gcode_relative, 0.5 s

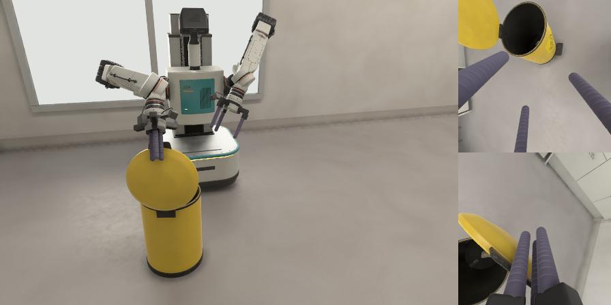R 883 -256 589, 66 -5 -75, 75 -5 66, 15. L 581 26 542, 30 -48 -83, -95 -11 -28, 116. Camera 1788 -261 1027, -87 23 -43, 25 97 1

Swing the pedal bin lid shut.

T1 G91 G1 X-80.2 Y17.9 Z-12.2
T2 G91 G1 X0.0 Y-0.1 Z0.0
